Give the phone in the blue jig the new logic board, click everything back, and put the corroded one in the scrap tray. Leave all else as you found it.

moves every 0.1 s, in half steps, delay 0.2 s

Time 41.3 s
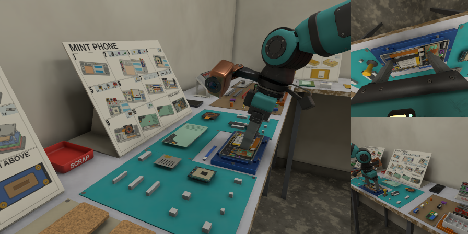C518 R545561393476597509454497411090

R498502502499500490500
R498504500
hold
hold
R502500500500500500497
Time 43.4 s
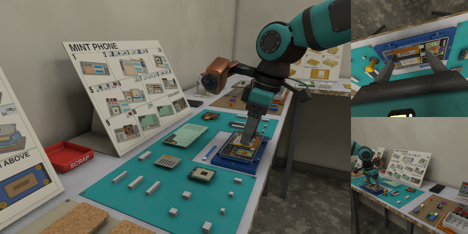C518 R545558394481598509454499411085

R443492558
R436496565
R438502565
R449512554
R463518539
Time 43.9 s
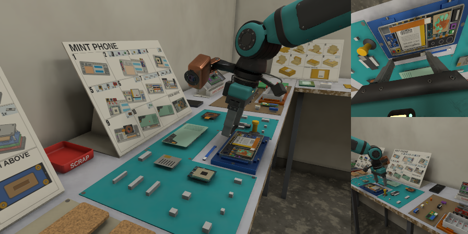C518 R534557405481598508454499411085

R479526521
R491530509
R500528500
R502522498
R502514498
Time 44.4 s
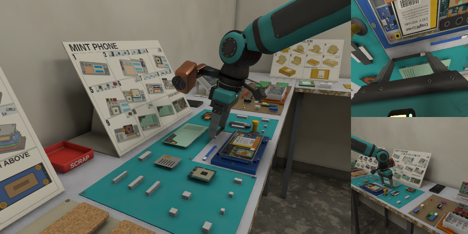C518 R528563412481598509454499411085

R500508498
hold
R500500498500500500505
hold
hold
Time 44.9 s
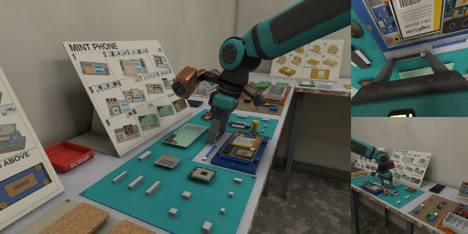C518 R528566412481598509454499411088

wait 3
R502480498
R504462497
R516452486
R530456470500500502500
R553468448501500504500
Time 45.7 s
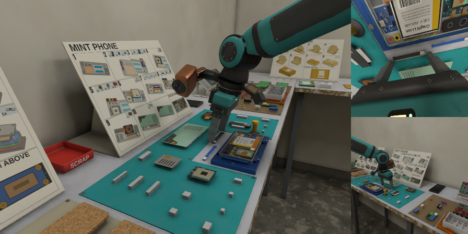C518 R528562412481598509454499411090

R570480434501500506500
R578492424501500506500
R576500425499500506500
R564508439499500504500
R546512455
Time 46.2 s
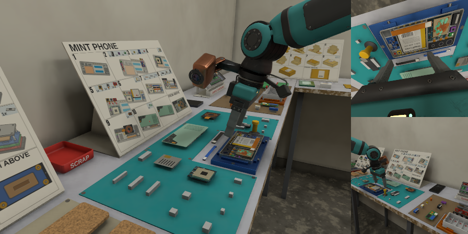C518 R541557400477597509454498411090

R527510474500500502500
hold
R505498495
hold
hold
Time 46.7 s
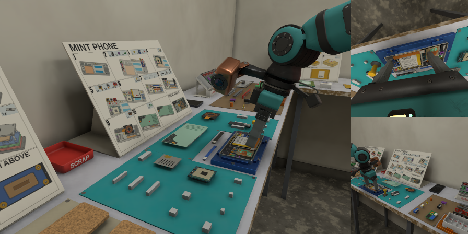C518 R548559392475596509454497411090

R502504500
R502510500
R502512500
R502510498
hold
hold
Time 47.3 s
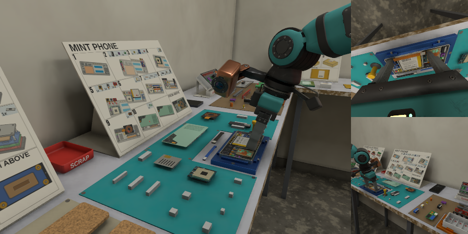C518 R548561392475596509454496411090

R497498492
R494498489
R494494489
R497490492
R499490494
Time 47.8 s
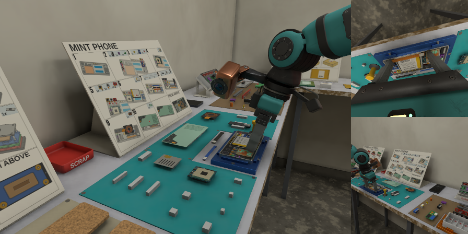C518 R548562391475596509454497411090

hold
hold
hold
R502498500
R505498505498500500500
R503500506499500494500
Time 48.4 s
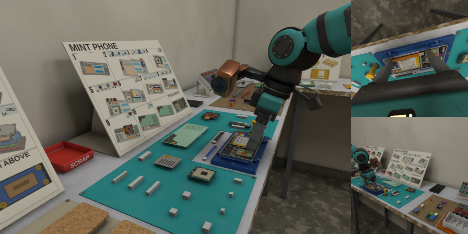C518 R548561391476597509454497411091

R501500506498500488500
R498502502
R500504500
hold
hold
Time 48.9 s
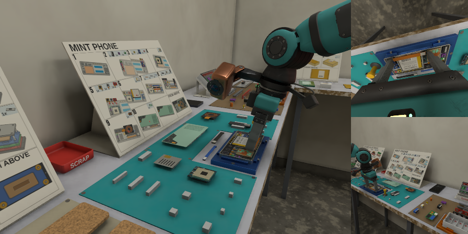C518 R548561392481598508454498411090

R500500500500500500497
hold
hold
R502498500502500500497
hold
R502498498502500500497
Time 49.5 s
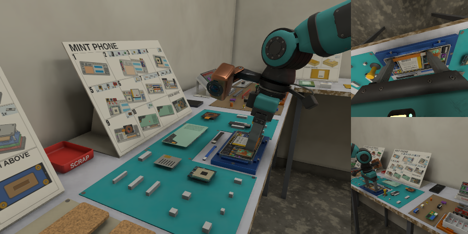C518 R548562392481598508454498411087

hold
hold
hold
hold
R502486500
R502474500
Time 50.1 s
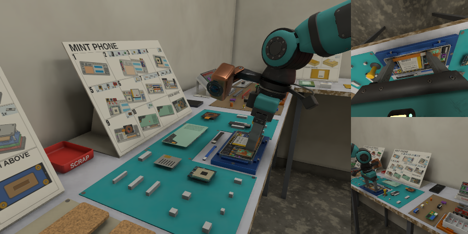C518 R548561392481598509454499411085

R502474500
hold
hold
R500498498
hold
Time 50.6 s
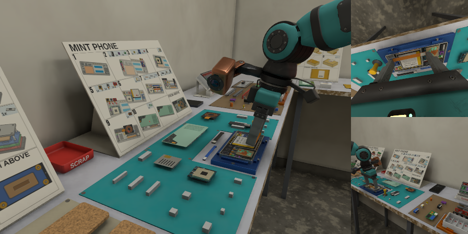C518 R548558392481598509454499411085

R498498500
R486496516
R467494537
R442494563
R426498581
R432508576
R447520558
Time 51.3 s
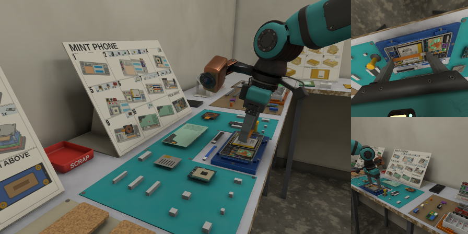C518 R541557400481598509454499411085

R470526532
R488530514
R498526502
R502522498
R500514498
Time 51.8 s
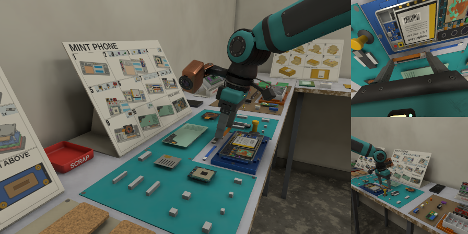C518 R532563410481598509454499411085

R500508498
hold
R502500498500500500505
hold
hold
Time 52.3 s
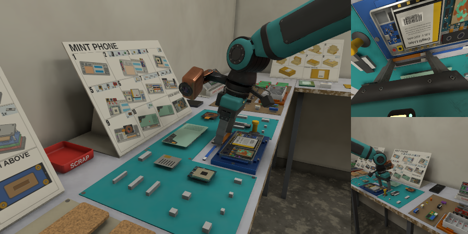C518 R532566410481598509454499411085

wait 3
R502480498
R504460499500498500462
R515438504499490496500
R527432508501482492460
R547446516500474488473
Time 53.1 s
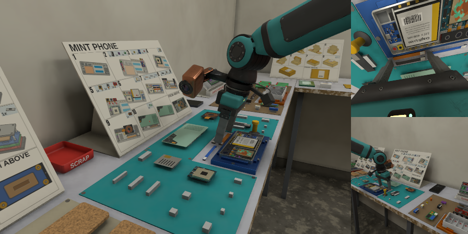C518 R532563410481598509454499411082

R562468522500466486500
R570486527498462484500
R575496528498462482500
R574500526498462482500
R572502524496462484500
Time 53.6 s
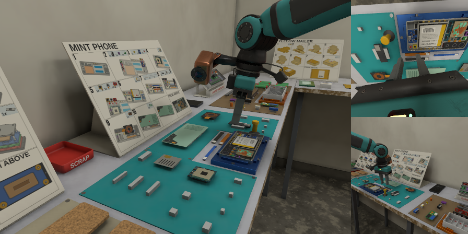C518 R542554413488599505473502404033

R559504520496466486500
R544504514496472488500
R525502507497482492500
R510500503499492494500
hold
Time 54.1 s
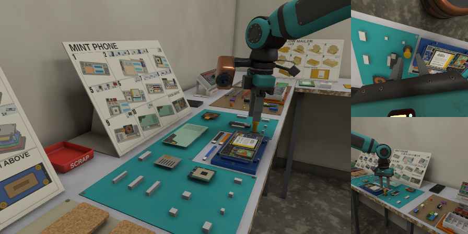C518 R557554419498600500502500400033

hold
hold
R500514498
R500530500
R500544500
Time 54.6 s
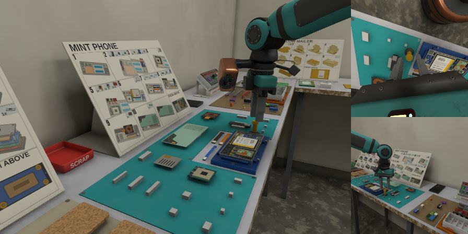C518 R558555419500600500504500400033

R502546500
R502536498
R502524498
hold
hold
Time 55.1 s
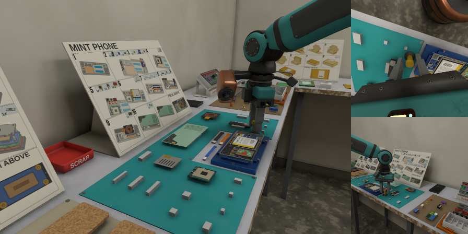C518 R558563420500600500504500400033

hold
R500498498500500500476
hold
hold
hold
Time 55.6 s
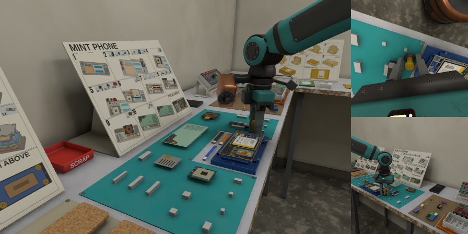C518 R558565420500600500504500400027

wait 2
R500488498
R499476496500498502500
R493448479500482502500
R483426454500464502500
R469440422500444500500
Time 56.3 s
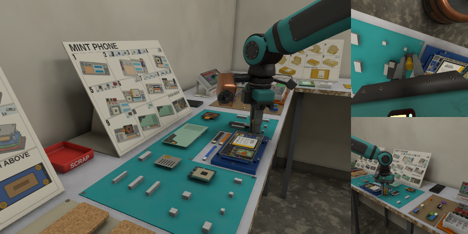C518 R557563419500600500505500400018

R458464399500432500500
R452484386500424500500
R451494380500422500500
R451502380498422500500
R453508383498422500500
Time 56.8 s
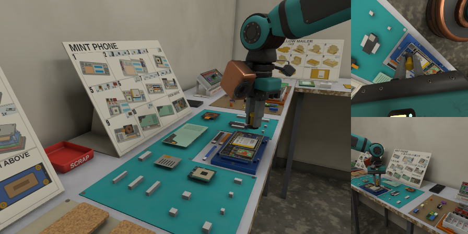C518 R549554401500600501549501413018

R460520405498430500500
R472530429498442500500
R484530460498464500500
R493526481
R499518494
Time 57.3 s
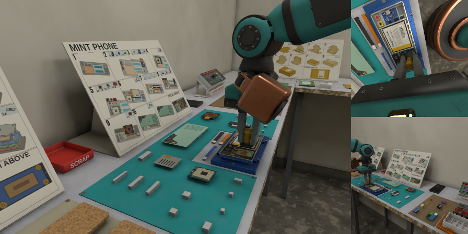C518 R540558379500600501587500452018

R500514498
hold
hold
R500498498497500496500
R500494498497500492500
R500492500494500489500
